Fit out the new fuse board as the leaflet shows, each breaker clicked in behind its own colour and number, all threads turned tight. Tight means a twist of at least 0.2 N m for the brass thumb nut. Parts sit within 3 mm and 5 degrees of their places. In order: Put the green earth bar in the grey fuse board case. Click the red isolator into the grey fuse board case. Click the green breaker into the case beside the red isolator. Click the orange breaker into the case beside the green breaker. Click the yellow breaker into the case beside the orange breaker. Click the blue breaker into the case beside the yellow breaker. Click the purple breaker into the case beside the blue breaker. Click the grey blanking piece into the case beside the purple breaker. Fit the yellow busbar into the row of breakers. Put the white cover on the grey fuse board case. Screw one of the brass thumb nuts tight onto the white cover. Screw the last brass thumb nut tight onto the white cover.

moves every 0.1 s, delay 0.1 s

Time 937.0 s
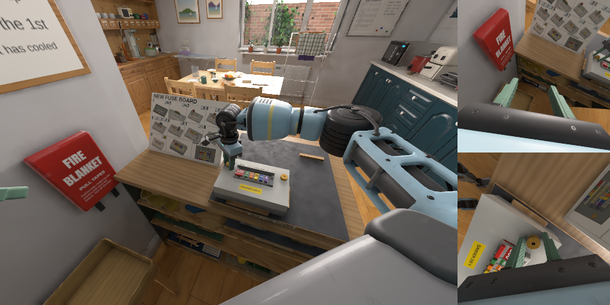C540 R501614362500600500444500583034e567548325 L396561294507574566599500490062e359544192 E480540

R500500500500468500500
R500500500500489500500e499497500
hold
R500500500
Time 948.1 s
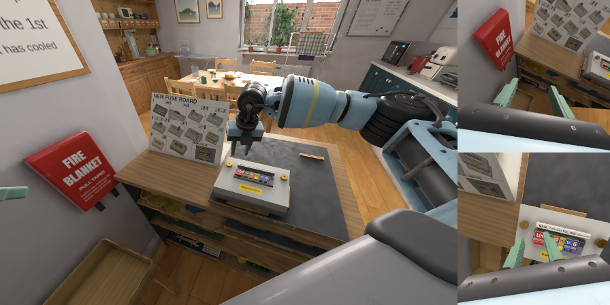C540 R512592357487598516598511515038e586540320 L396561294507574566599500490062e359544192 E480540

R537458482521476509500e566495462
R537457481522477508500
R535460482521479506500
R532464485520482504500
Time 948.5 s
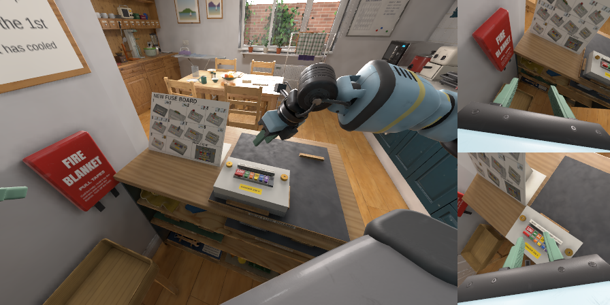C540 R528572348465586538584511552038e615538304 L396561294507574566599500490062e359544192 E480540

R525472489516486503500
R517480492511490502500
R509489495507495501500
R503496499
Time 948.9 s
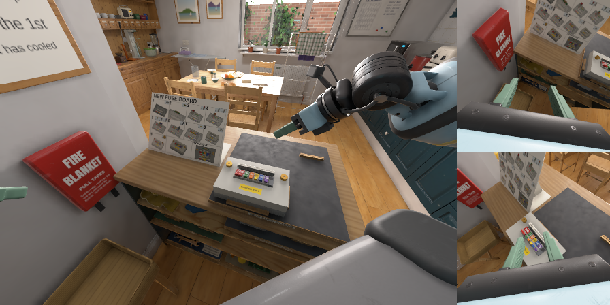C540 R538561344454575548572501569038e630541288 L396561294507574566599500490062e359544192 E480540

hold
R500500501
hold
hold
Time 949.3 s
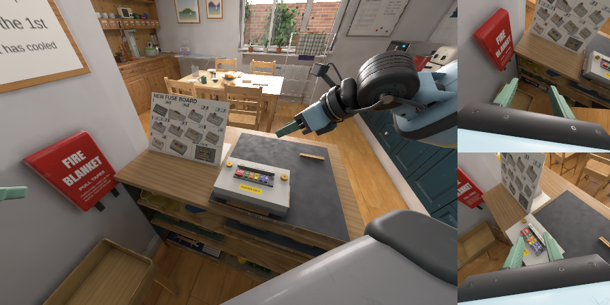C540 R538561343453574548572500569038e631542286 L396561294507574566599500490062e359544192 E480540

hold
hold
hold
hold
